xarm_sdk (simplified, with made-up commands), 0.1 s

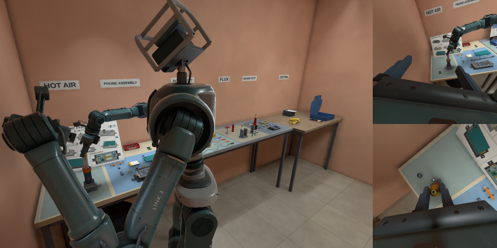R 521 -225 216, 43 1 -90, 2 -100 0, 26. L 422 174 474, 44 -86 -25, -85 -31 -43, 110. Base. Camera 92 691 637, -11 -95 -29, -99 12 0
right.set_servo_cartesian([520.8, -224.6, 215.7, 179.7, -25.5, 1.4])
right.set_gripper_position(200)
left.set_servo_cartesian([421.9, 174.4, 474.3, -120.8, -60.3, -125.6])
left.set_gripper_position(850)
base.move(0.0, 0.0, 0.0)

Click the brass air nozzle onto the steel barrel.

right.set_servo_cartesian([521.3, -223.7, 203.3, 179.8, -25.4, 1.4])
right.set_gripper_position(118)
left.set_servo_cartesian([422.3, 174.4, 474.2, -120.8, -60.3, -125.6])
base.move(-0.1, 0.0, 0.0)
